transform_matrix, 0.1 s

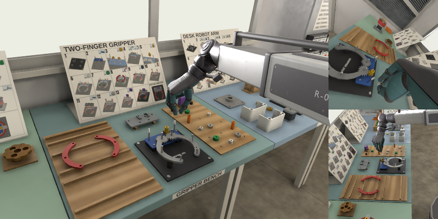R 712 -34 94, 0 0 -100, 28 96 0, 5, tips 15 38 121, 23 59 122, 6 57 123, -8 28 66, -16 31 57. Base. Camera 83 401 510, 75 -45 -48, -49 -87 5
matrix: -0.959 0.284 0.003 0.712 0.284 0.959 0.002 -0.034 -0.002 0.003 -1.000 0.094; gripper: 0.005; thumb: 0.015 0.038 0.121; index: 0.023 0.059 0.122; middle: 0.006 0.057 0.123; ring: -0.008 0.028 0.066; little: -0.016 0.031 0.057
base: 0.000 0.000 0.000

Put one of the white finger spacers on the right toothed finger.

matrix: -0.983 0.182 -0.004 0.679 0.182 0.983 0.007 -0.003 0.005 0.006 -1.000 0.097; gripper: 0.000; thumb: 0.016 0.047 0.117; index: 0.022 0.054 0.121; middle: 0.006 0.052 0.120; ring: -0.008 0.028 0.063; little: -0.016 0.031 0.058
